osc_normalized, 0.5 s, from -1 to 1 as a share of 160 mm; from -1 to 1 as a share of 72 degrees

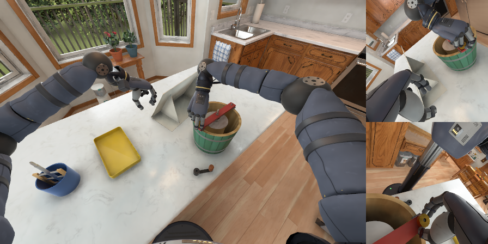R 518 -93 223, 0 -1 -100, -95 32 0, 28, tips 15 24 125, 23 67 125, 6 67 125, -10 43 56, -22 42 51. L 569 135 294, 0 0 -100, -64 77 0, 34, tips 15 -23 124, 23 -71 126, 6 -71 126, -10 -40 67, -22 -39 60. Base. Head -2 48. Camera 129 -2 665, 67 -3 -74, -4 -100 0

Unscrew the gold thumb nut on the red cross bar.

[-0.002, -0.002, 0.000, 0.001, -0.009, -0.813, 0.27, -0.002, -0.012, 0.000, 0.004, 0.017, -0.001, 0.006, 0.015, -0.001, 0.002, -0.028, 0.046, 0.002, -0.009, 0.043, 0.000, 0.000, 0.000, 0.000, 0.000, 0.000, 0.29, 0.000, 0.000, 0.000, 0.000, 0.000, 0.000, 0.000, 0.000, 0.000, 0.000, 0.000, 0.000, 0.000, 0.000, 0.000, 0.000, 0.000, 0.000, 0.000, 0.000]
